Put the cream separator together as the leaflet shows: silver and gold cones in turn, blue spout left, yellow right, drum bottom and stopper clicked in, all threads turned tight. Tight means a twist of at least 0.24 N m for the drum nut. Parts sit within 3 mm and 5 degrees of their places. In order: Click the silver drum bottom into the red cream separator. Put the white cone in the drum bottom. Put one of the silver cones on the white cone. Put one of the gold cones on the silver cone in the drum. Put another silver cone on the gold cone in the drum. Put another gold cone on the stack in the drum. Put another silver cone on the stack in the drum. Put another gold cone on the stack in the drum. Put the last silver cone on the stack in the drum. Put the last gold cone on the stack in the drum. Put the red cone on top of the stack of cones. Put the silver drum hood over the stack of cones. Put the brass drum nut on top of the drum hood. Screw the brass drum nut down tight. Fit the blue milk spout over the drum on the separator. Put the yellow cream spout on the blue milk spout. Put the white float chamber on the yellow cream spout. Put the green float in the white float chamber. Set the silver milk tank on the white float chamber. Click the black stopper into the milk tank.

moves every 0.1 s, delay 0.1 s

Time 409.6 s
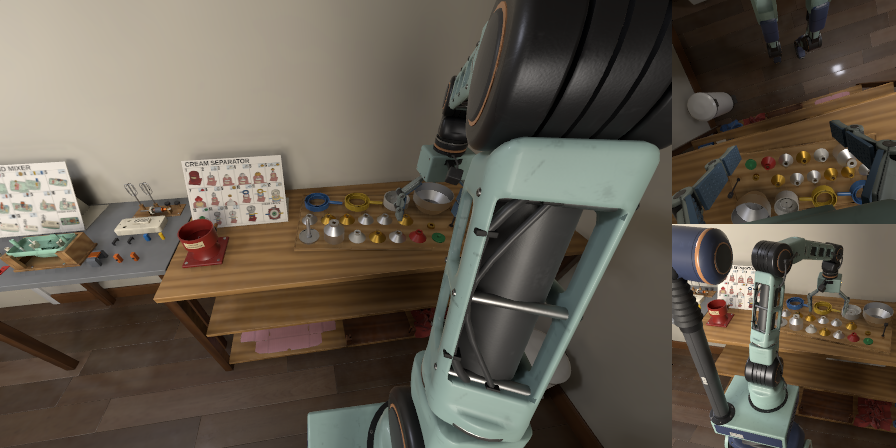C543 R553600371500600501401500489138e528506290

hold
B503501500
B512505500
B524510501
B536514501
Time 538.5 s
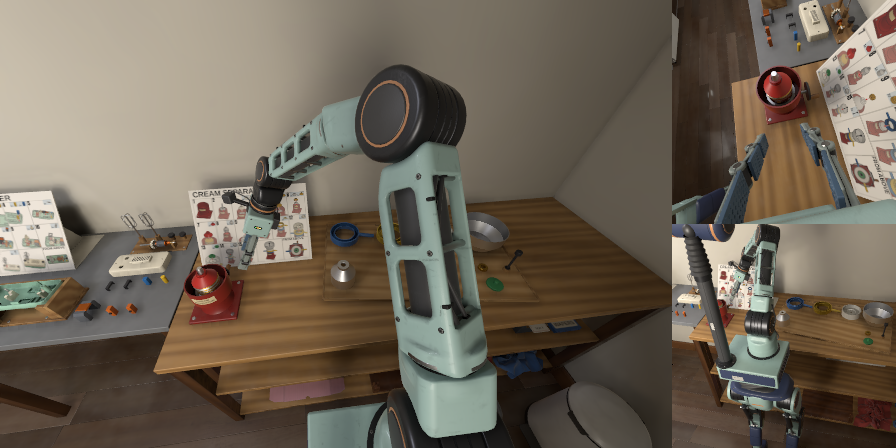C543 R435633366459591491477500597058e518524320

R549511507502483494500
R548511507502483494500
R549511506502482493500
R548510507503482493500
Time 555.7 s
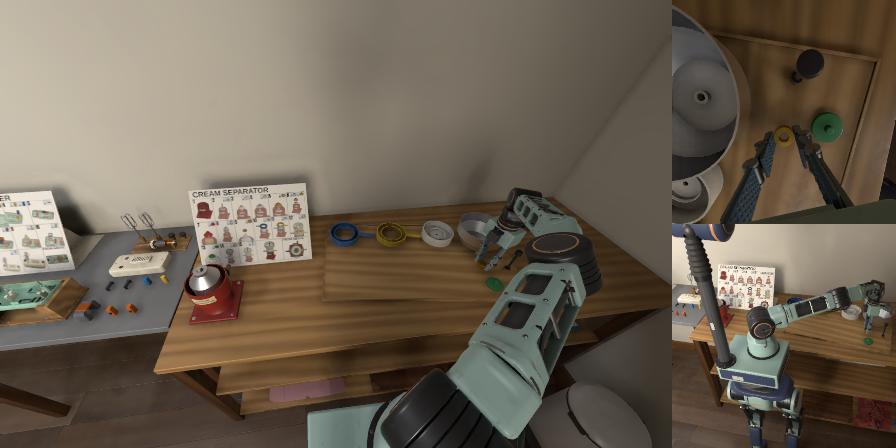C543 R630673395501600500542500409032e596581316

R451476492500491501500
R447483491500490501500
R445488492499490501500
R444489492499490501500e496476493
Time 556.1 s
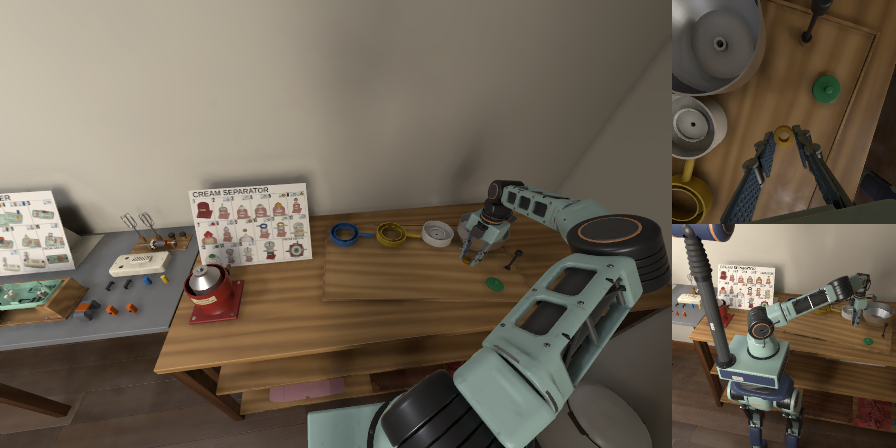C543 R608665391501600500554500416032e597564309

R444490492499490501500
R445490492500490501500
R445490492500490501500
R446490492499489501500
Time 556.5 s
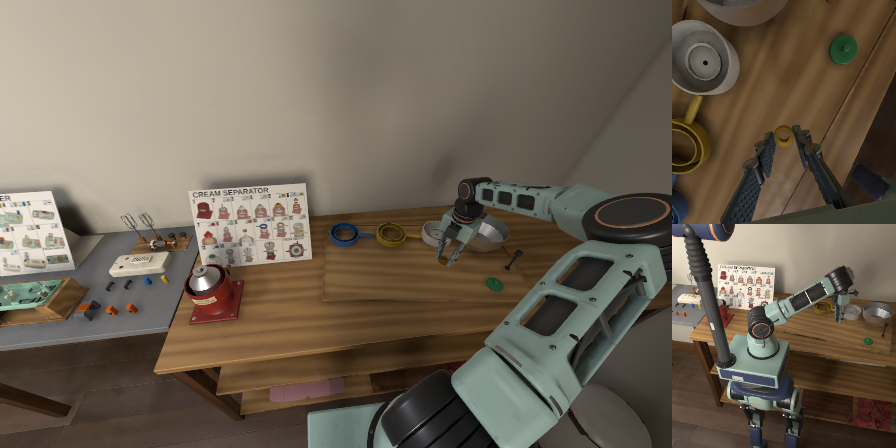C543 R584661388501600501566500425032e594554308

R445490492499489501500e489487504
R446490492499490501500e489489504
R446491491499490501500e487488507
R446490492500490501500e485488508
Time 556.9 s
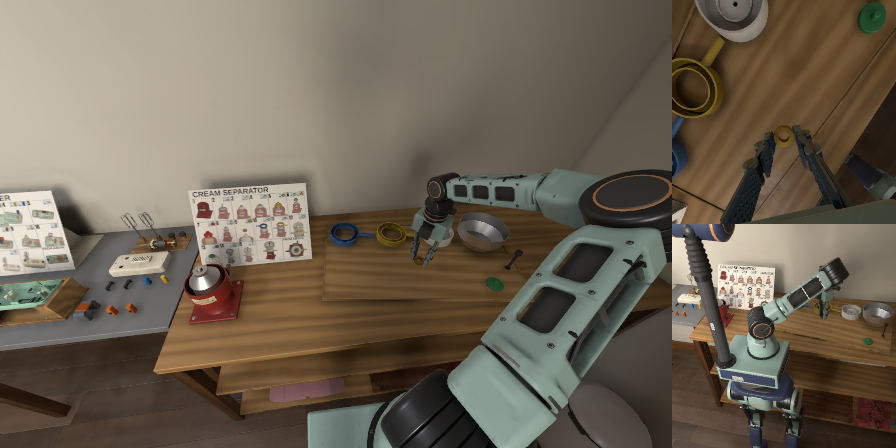C543 R560657384501600500577500437032e588548310

R446490492500490501500e484490510
R446490492499490501500e483491511
R445491492499490501500e482492513
R446491492500490500500e481493513
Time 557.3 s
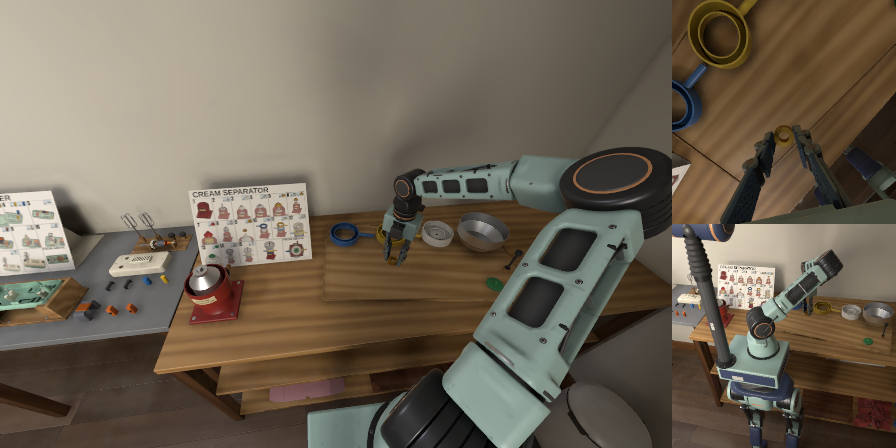C543 R537653380500600500586500449032e580543314

R446490492500489500500
R446490491500489500500
R447490491500490501500
R447490492500490501500e477499516
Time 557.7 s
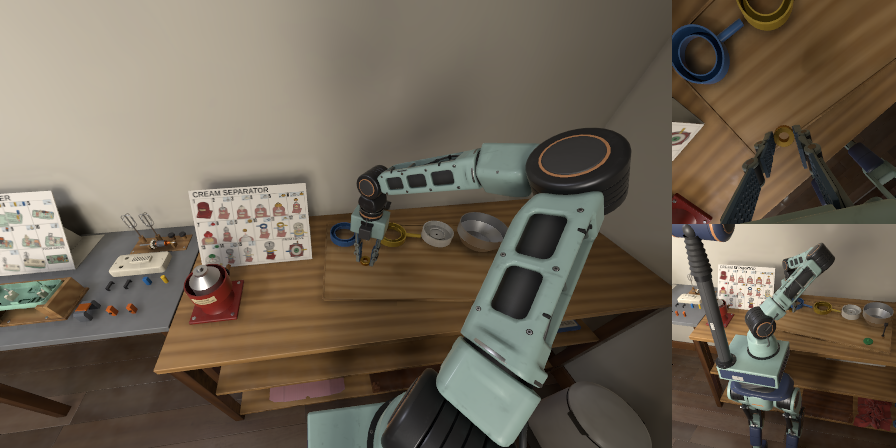C543 R513648376500600500593500464032e570540321

R446491492500490501500e475502518
R445491493500490500500e472501518
R446490492500490500500
R447490492500490501500
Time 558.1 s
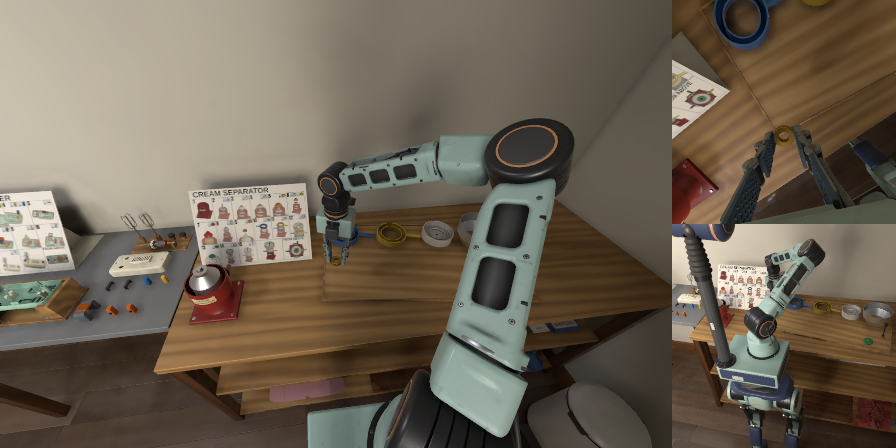C543 R489644373501600500598499478032e557541328

R446490492500490501500
R446490492500490501500
R445490492500490500500e463508515
R446490492500490500500
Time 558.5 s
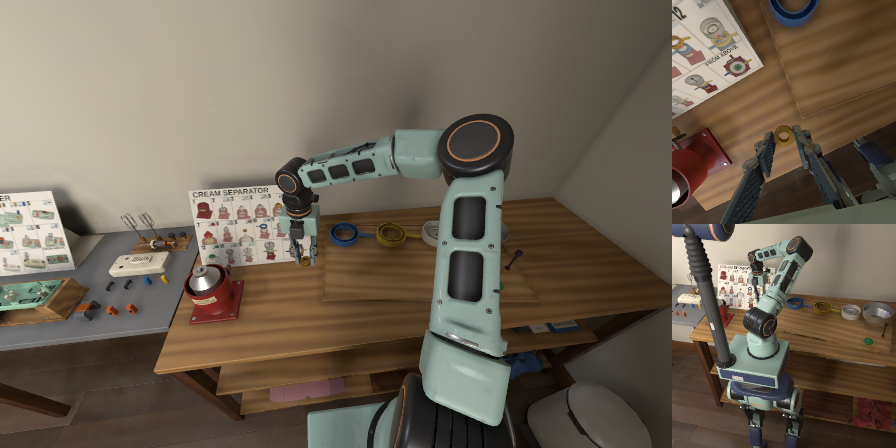C543 R466640369500600500600500493032e542542335

R445491492500489501500
R446491492500489501500
R446491492501490501500
R446490492501490501500e457511505
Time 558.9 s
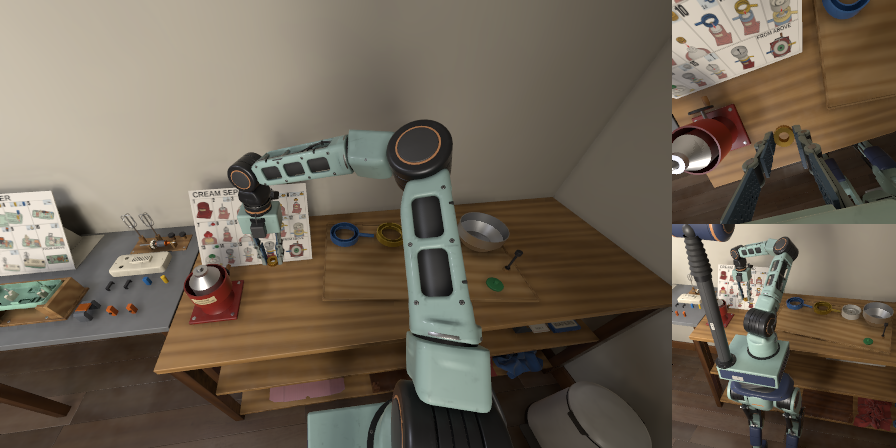C543 R442636366500600500600500509032e523546338

R446490492501490500500e455514503
R446491492500490500500
R445491492500490501500
R445491492501490501500
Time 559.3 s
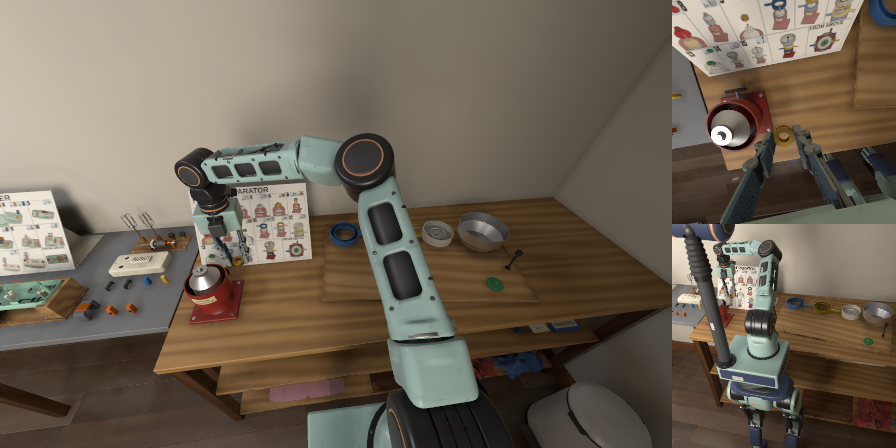C543 R418631362500600499597500524032e502552338

R446495492501490501500
R449501492501490501500
R463509494501493501500
R478513497501496501500
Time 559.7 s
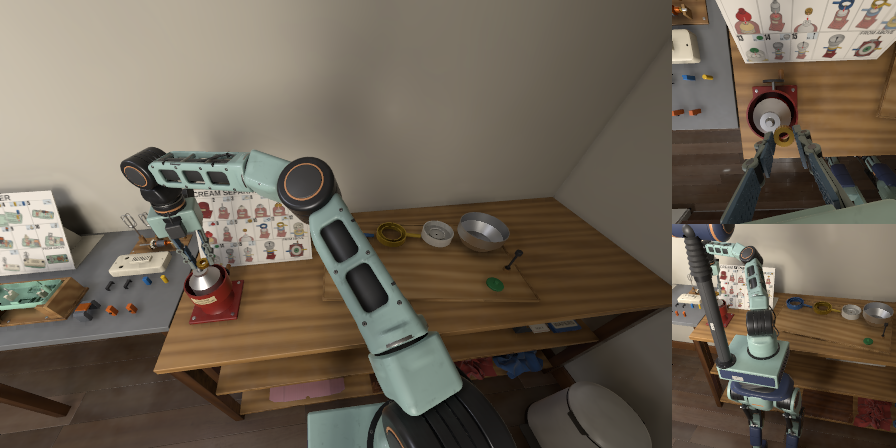C543 R398632358500600499593500537032e482559333

R491509500
hold
hold
R500500500500500500500
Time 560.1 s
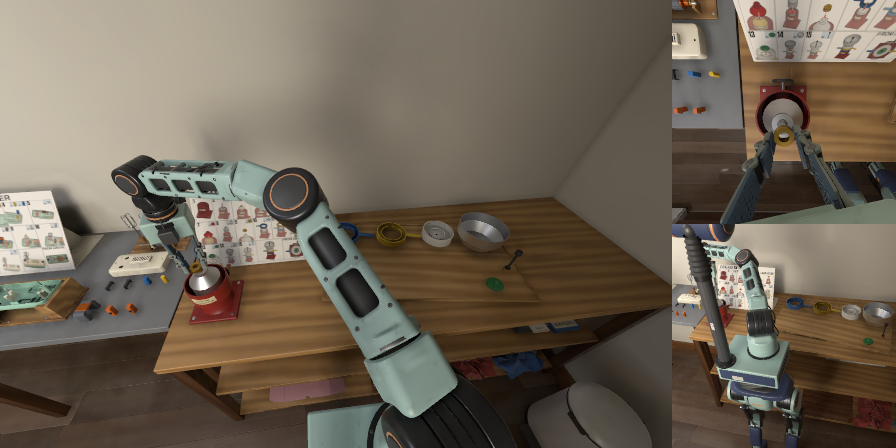C543 R395634358499600500592500539032e480561332

R500500500
R500501501e499505502
R498503505
R497507509
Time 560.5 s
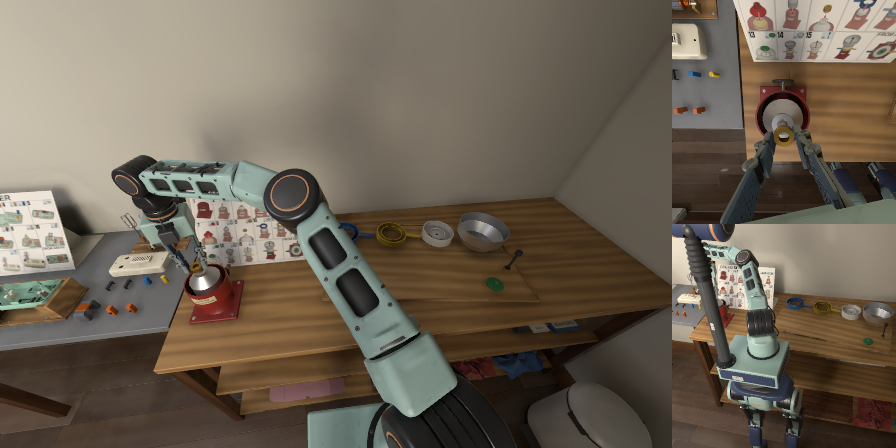C543 R394635359500600500592500539032e479563332

R497509507
R499508503
R500504501
hold
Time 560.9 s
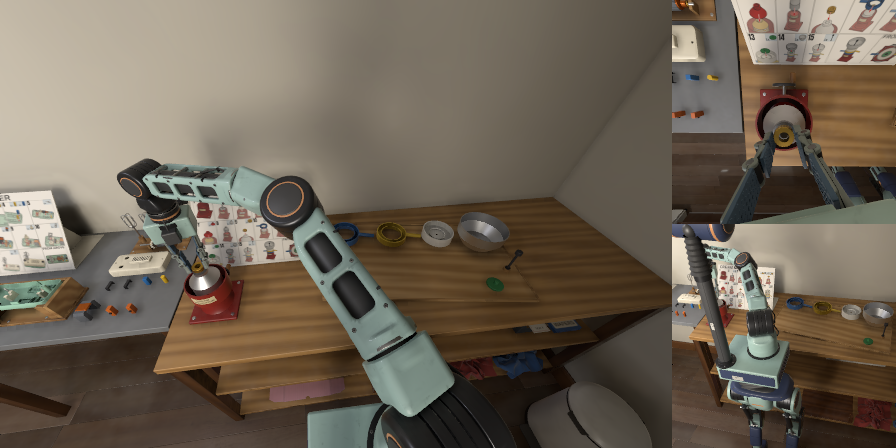C543 R394638361500600500592500539032e477565332

R500501500
hold
R500501500500504500500
R500501500500522500500
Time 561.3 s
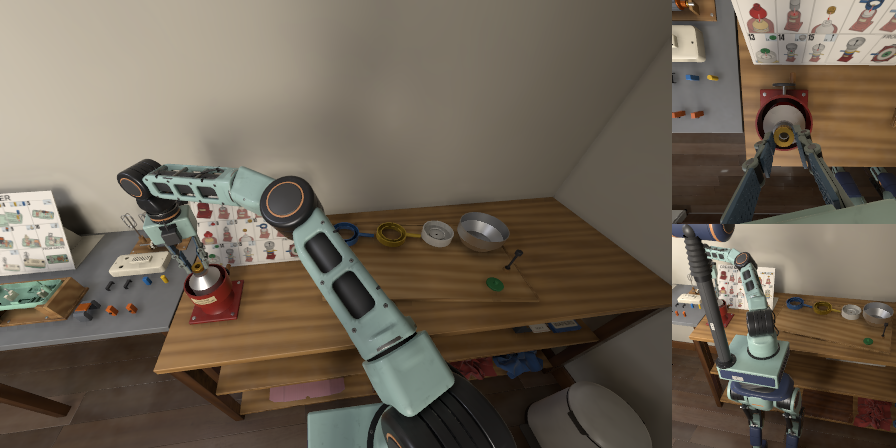C543 R394638361500600500593500537032e477565332

R500501500500543500500
R500501500500552500500
R500502500500554500500e499497499
R500502500500554500500
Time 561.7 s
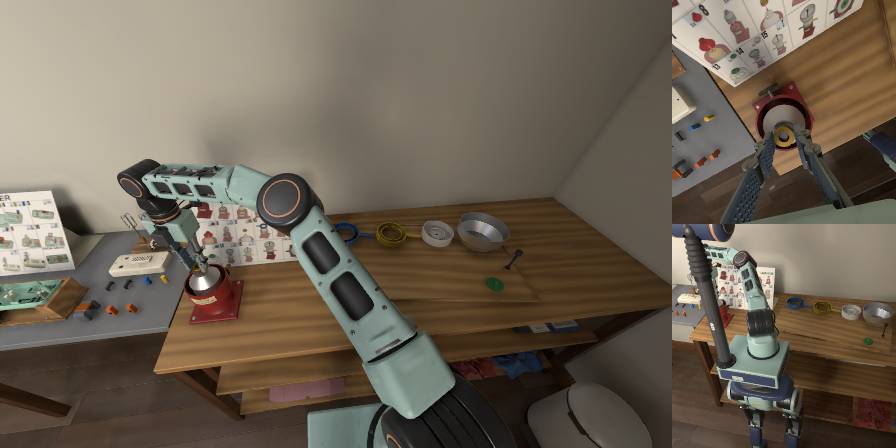C543 R394638361500600500594500467032e477563331

R500502500500554500500
R500502500500554499500
R500502500500554499500e497497496
R500502500500555500500
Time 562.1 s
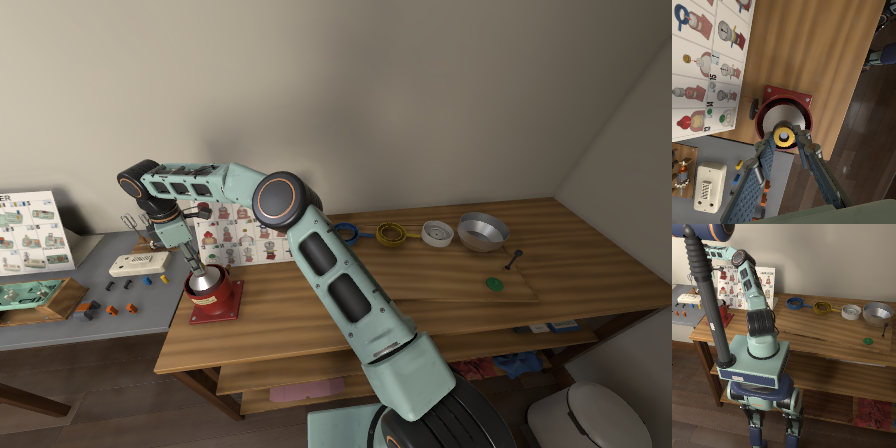C543 R394638361500600500541500409032e476561329

R500502500500554500500
R500502500500553500500
R500502500500554500500e498497498
R500502500500554500500
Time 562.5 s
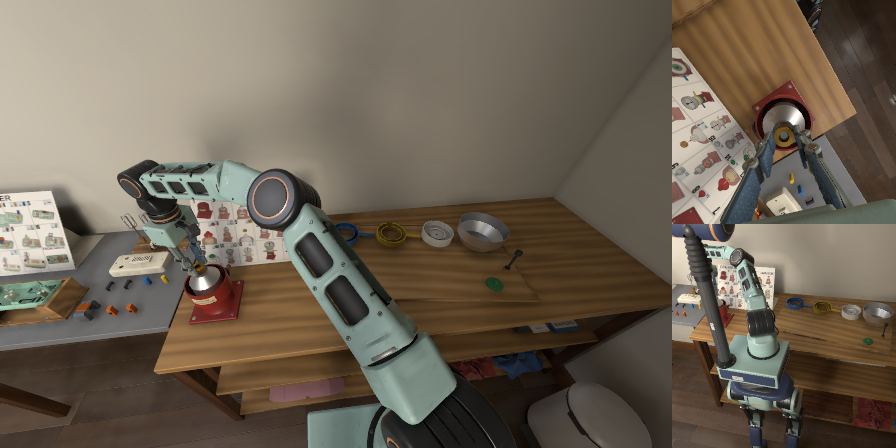C543 R394638361500600501462500407032e475558328

R500502500500555500500
R500502500500554500500
R500502500499554500500
R500502500499554500500e495499497
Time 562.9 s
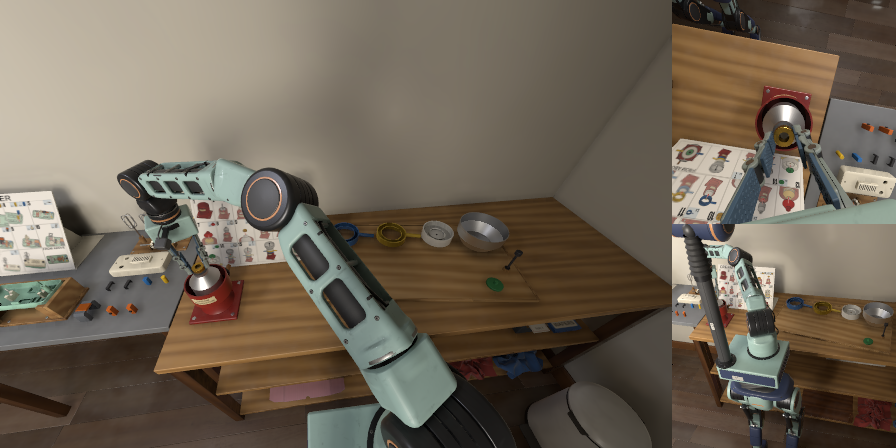C543 R394638361500600500406500465032e473556325

R500502500500554500500
R500502500500554500500
R501502500500554499500
R501502500500554499500
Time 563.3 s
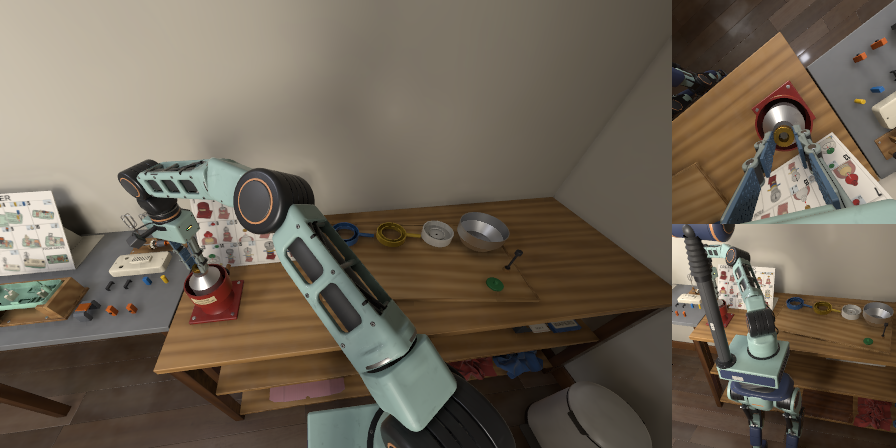C543 R394638361500600500410500543032e472554323

R501502500500555499500e497498496
R501502500500555499500
R501502500500554499500
R501502500500554499500
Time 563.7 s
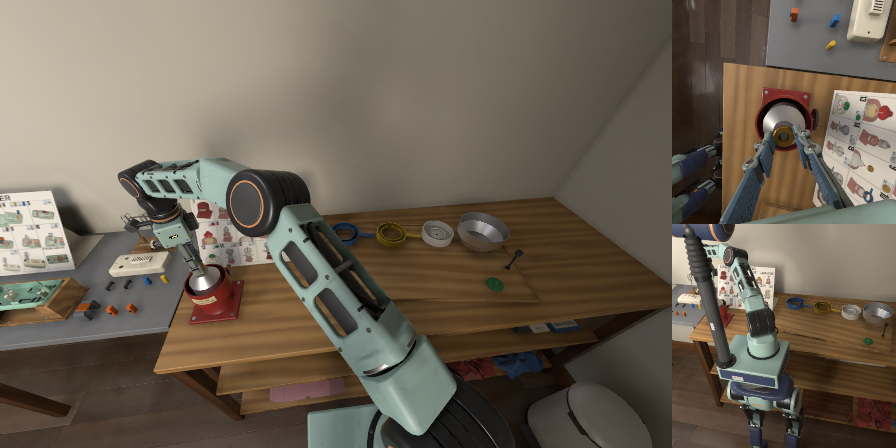C543 R394638361499600500469500595032e471552320

R501503500500551499500
R501502500500532499500
hold
hold
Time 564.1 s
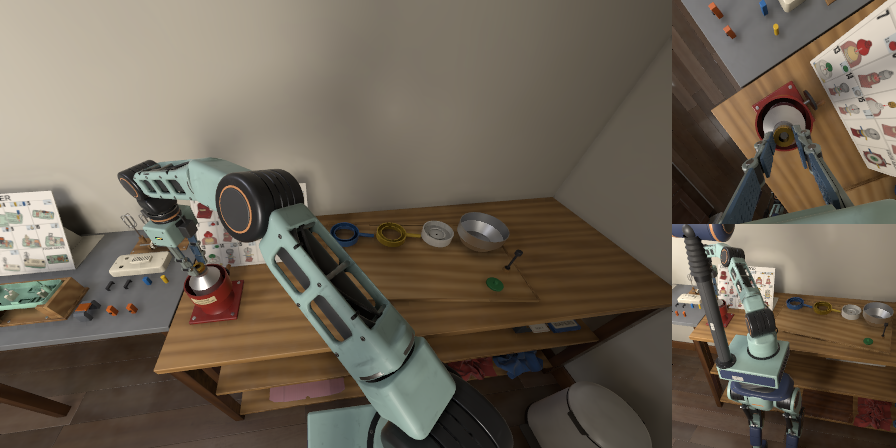C543 R394638361500600500518500598032e469551318

R501502500500500500500
hold
hold
R500500500500500500500
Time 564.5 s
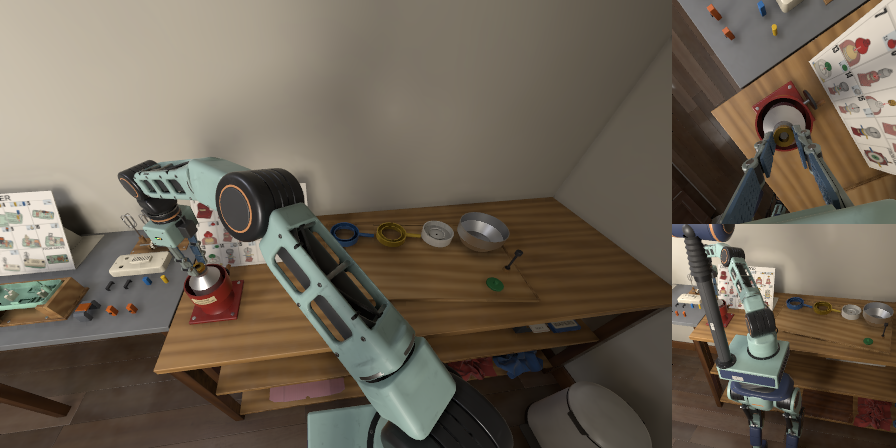C543 R394638361499600501518500598032e469551318

hold
hold
hold
R500501500500476499510
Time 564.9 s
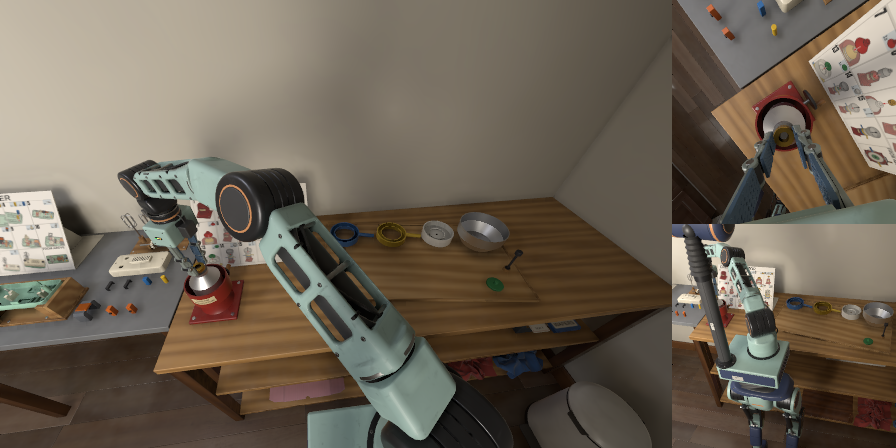C543 R394638361499600501519500598032e469551318

R501502500499453499500
R501502500499445500500
R501502500500446500500
R501502500500445500500
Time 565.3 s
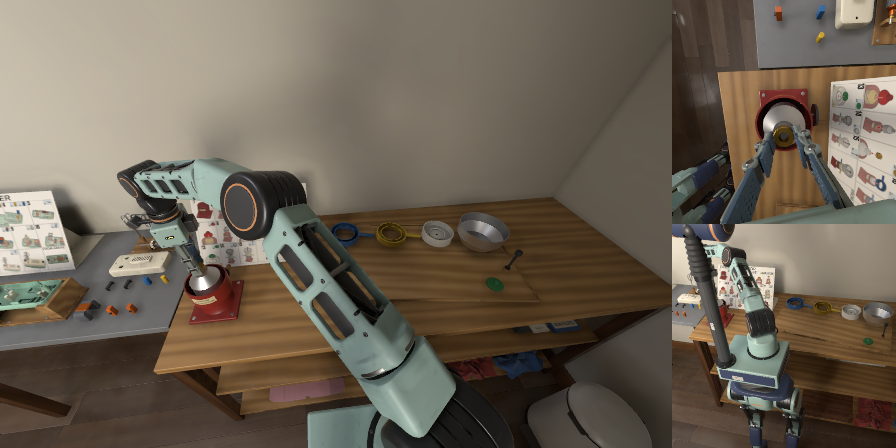C543 R394638361500600501447500585032e470552320

R501502500499444500500e506507510
R500501500499445500500
R500500500500445500500
R499499500500446501500
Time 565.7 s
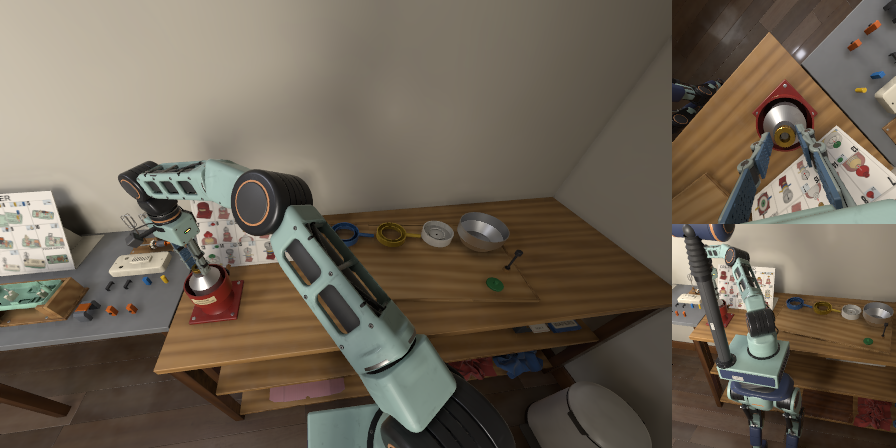C543 R394639361500600500402500518042e472555323

R499500500499445500500
R500501500500445500500
R500500500500446500500e505506507
R500499500500446500500
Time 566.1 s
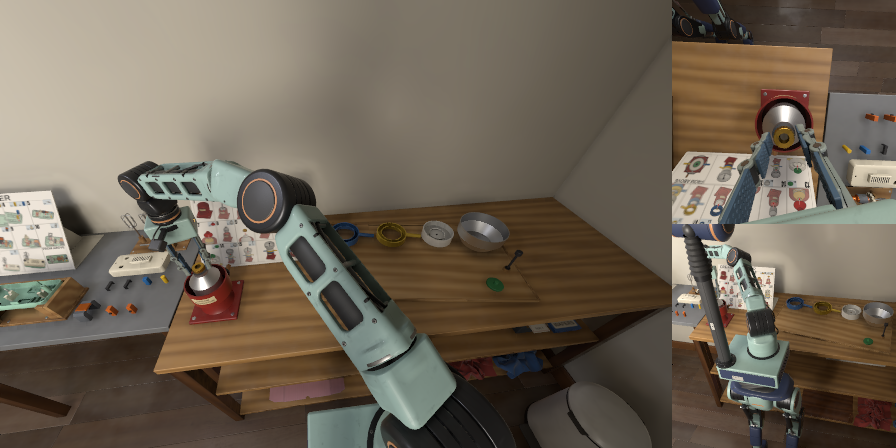C543 R394638361500600500419500441042e474557326

R500500501500445500500
R500501500500446500500
R500500500499445500500
R500500500499445500500e503508505
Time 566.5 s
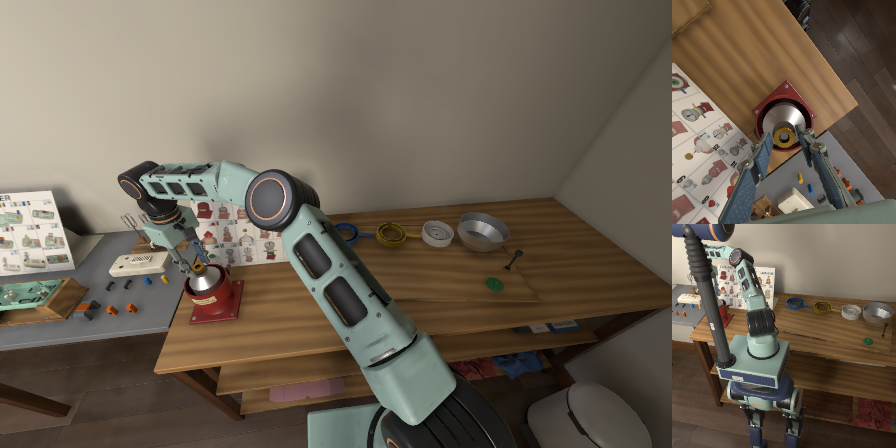C543 R394639361500600500489500401042e475559328

R499500500500445500500
R500500500500446500500
R500499500500446501500
R500500500500445501500e504506506
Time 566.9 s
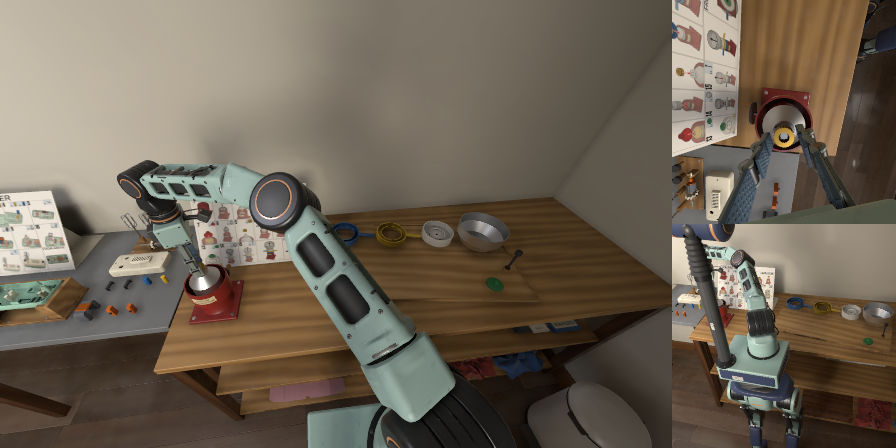C543 R394638361500600500565500424042e476561330

R500501500500445500500
R500501500500446500500
R500500500500446500500
R500499500500445500500e502506503
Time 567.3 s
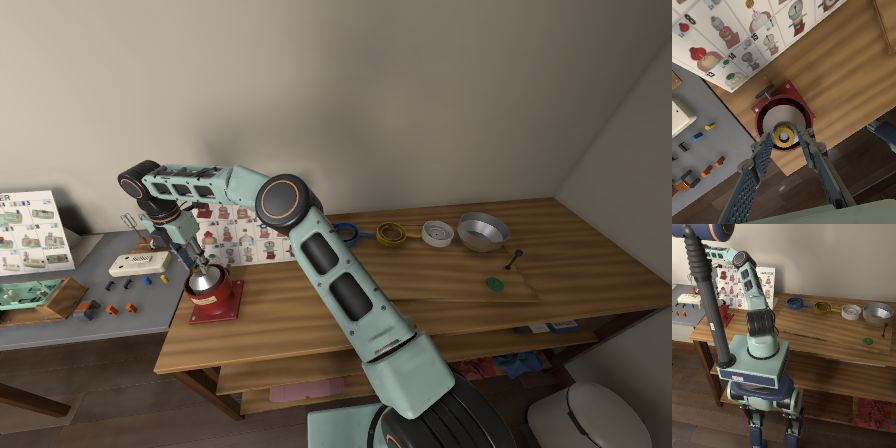C543 R394638361500600500600500496042e476564331

R500500500500449500460
R500500500500467500460
R500500500500491500460
R500500500500520500466
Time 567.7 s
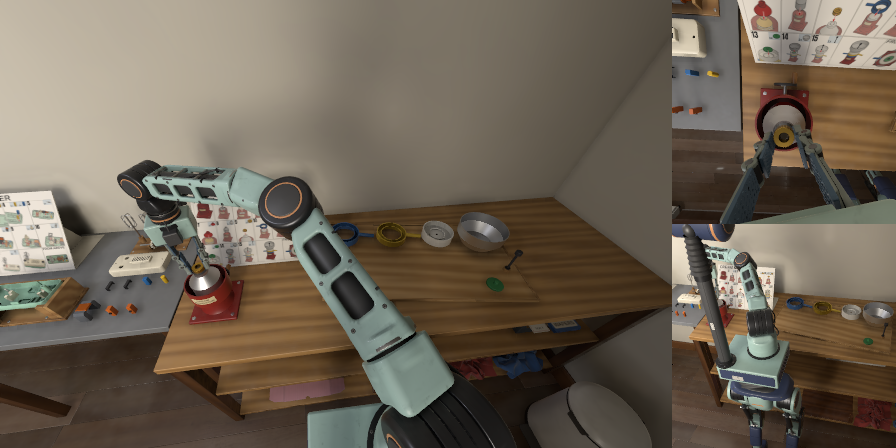C543 R394638361500600500590500543033e477565332

R500500500500543500500
R500500500500554500500e500496498
R500500500500555500500
R500501500500555500500
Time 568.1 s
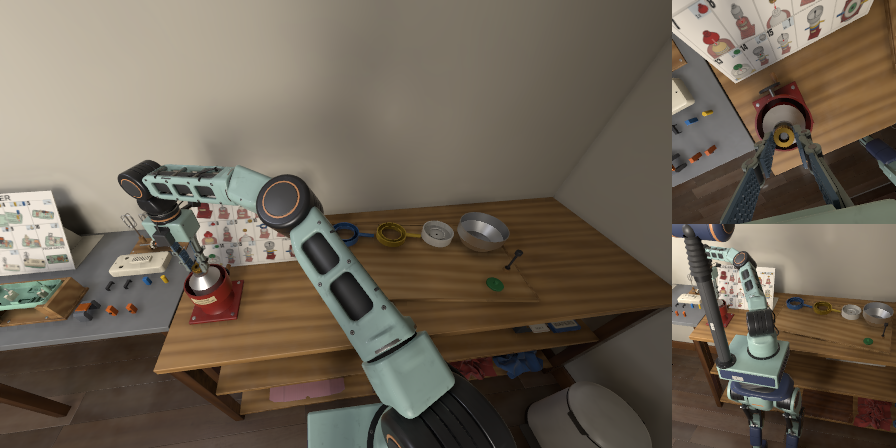C543 R394638361500600500596500473033e477563331

R500501500500555499500
R500501500500555499500e498497497
R500501500500555499500
R500501500500555500500
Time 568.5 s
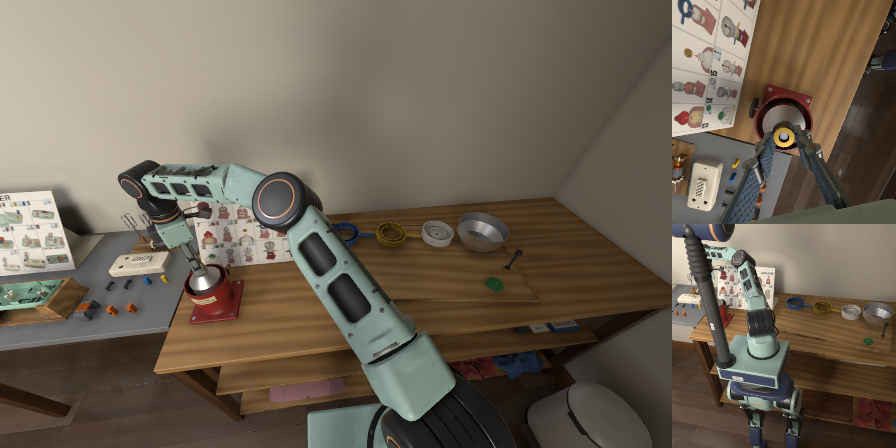C543 R394638361500600500545500411033e476561329

R500501500500555499500
R500501500500554499500e497497496
R500501500500554499500
R500501500500555500500
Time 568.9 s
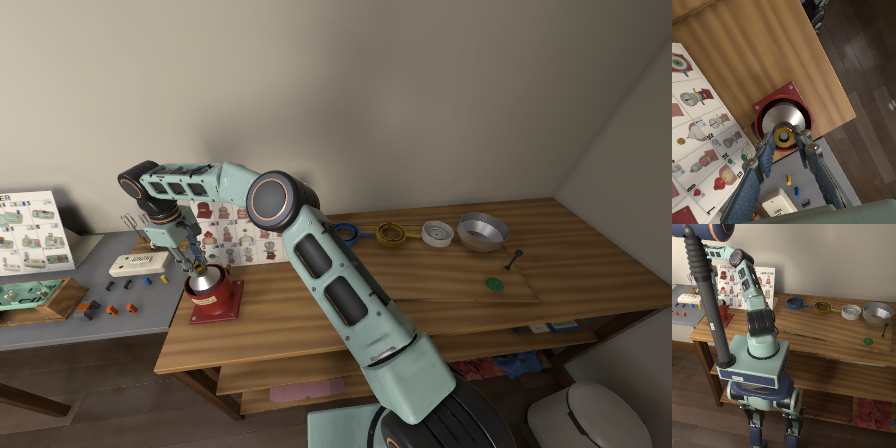C543 R394639361500600500466500406033e474559327

R500501500501555500500
R501501500500555500500e498495497
R501501500500555499500
R500501500500555499500
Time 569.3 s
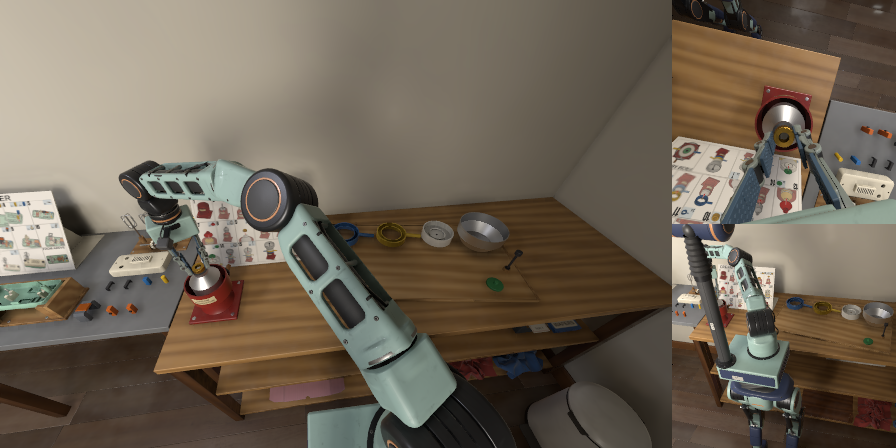C543 R394638361500600500408500462033e473556325

R500501500500555499500
R501501500500555499500e497497495
R501501500500555499500
R501501500500554499500
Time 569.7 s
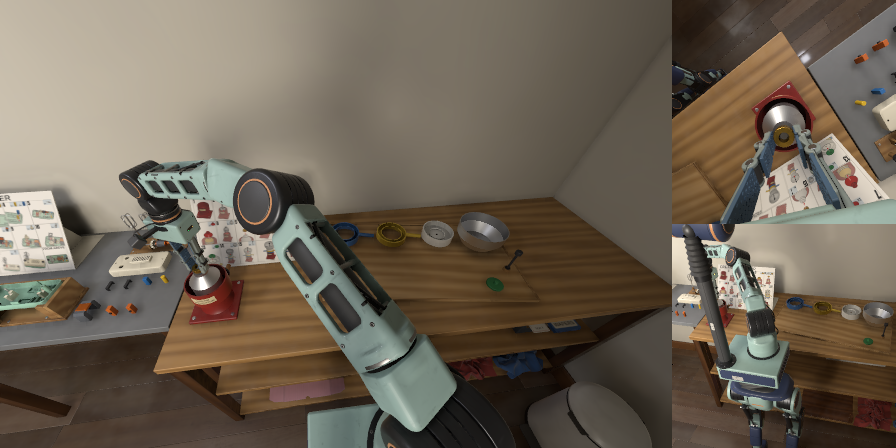C543 R394638361499600500409499542033e472554323

R500501500500555499500
R500501500500555499500
R500501500500555499500e495499495
R501501500500555499500
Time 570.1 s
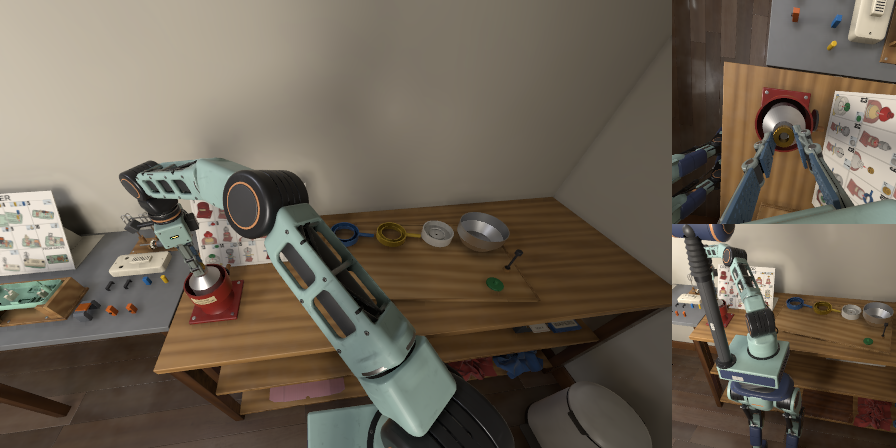C543 R394638361499600500469500595033e470552320

R501501500500551499500
R501501500500532499500
R501501500499511499500
hold
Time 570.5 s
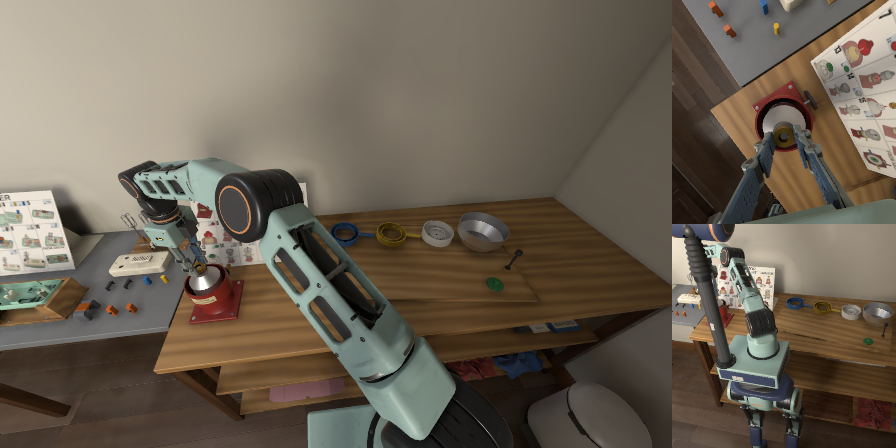C543 R394638361500600500517500598033e469551318

R501501500500500500500
R501501500500500500500
hold
R501501500500496500510
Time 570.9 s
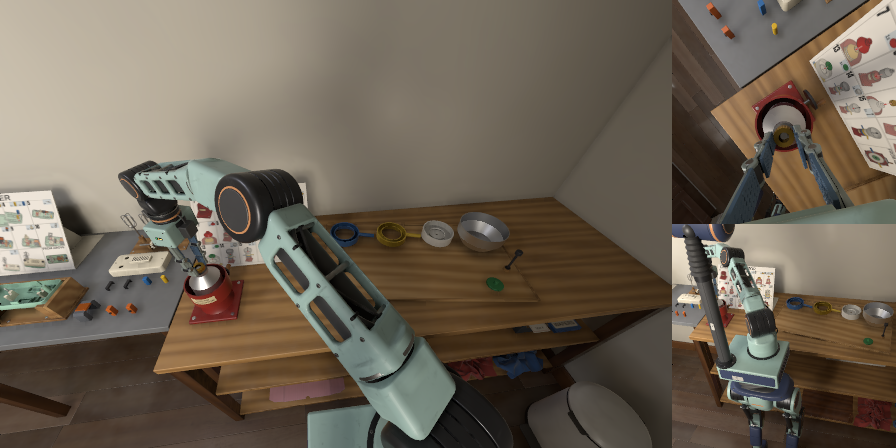C543 R394638361500600500518500598033e469551318

R501501500500477500509
R500501500500456500500
R499500500500446500500
R500500500499445500500e505507509
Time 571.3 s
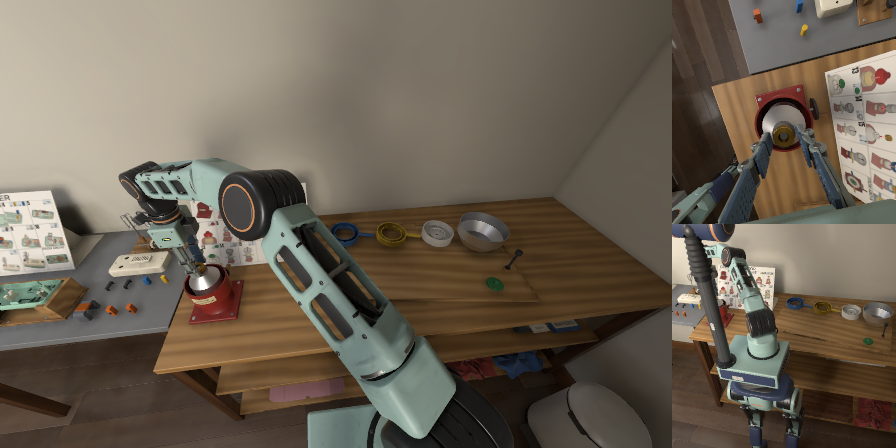C543 R394639361500600500465500594042e470552320

R500500500499445500500
R500500501500446500500
R499500500500446500500
R499499499500445500500e505506508
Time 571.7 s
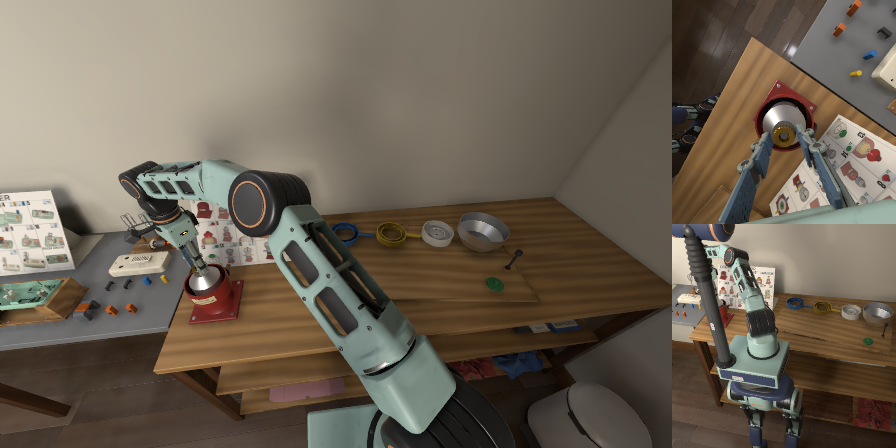C543 R394639361500600500408500538042e471554323

R500499500500445501500
R501500501500446501500
R500500500499446500500
R499500499500446500500
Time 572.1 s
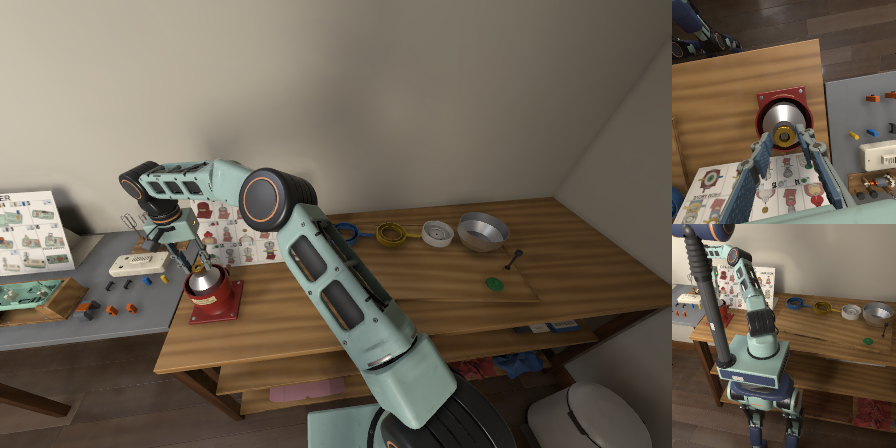C543 R394639361500600500409500458042e474557326

R499500500500446500500
R500500500500445500500
R500501500500445500500e503507506
R501500500500446500500
